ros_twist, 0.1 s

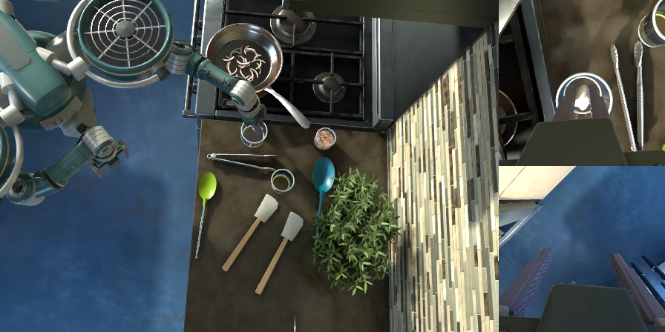R 295 23 158, 0 0 -100, 0 -100 0, 80. L 473 451 85, 28 15 -95, 64 -76 7, 17. Camera 797 -48 1703, -15 23 -96, 66 74 8

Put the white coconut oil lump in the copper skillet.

right_twist: {linear: {x: 0.000, y: 0.000, z: 0.000}, angular: {x: 0.00, y: 0.00, z: 0.00}}
right_gripper: {position: 0.080}
left_twist: {linear: {x: -0.198, y: 0.064, z: 0.077}, angular: {x: -0.07, y: 0.28, z: 0.01}}
left_gripper: {position: 0.017}
